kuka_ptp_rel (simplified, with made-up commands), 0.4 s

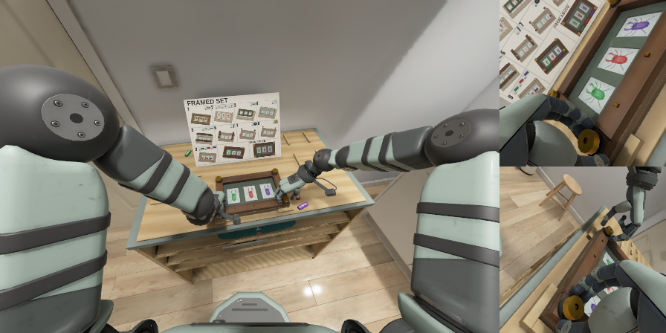R joints 129 19 9 99 -22 -38 -92, 467 -138 914, 0 0 -100, -13 99 0, 31, tips 13 18 104, 20 61 105, 5 61 106, -8 34 55. L joints 141 -3 29 135 29 26 23, 423 100 910, -1 0 -100, -100 3 1, 31, tips 12 -17 104, 20 -60 105, 5 -61 105, -8 -34 55. Torso joints 717. Base. Head 0 47. Camera 133 -2 1450, 68 0 -73, 0 -100 0

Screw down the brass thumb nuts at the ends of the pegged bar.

R: PTP_REL {A1 -3.16, A2 -3.65, A3 -0.29, A4 -7.52, A5 -4.05, A6 -12.65, A7 -9.40}
R: GRIP(31.2)
L: PTP_REL {A1 -1.67, A2 -5.34, A3 7.21, A4 -3.70, A5 14.42, A6 -11.54, A7 24.65}
L: GRIP(32.0)
L: SET_index({index_x 1.1, index_y -1.3, index_z -0.3})
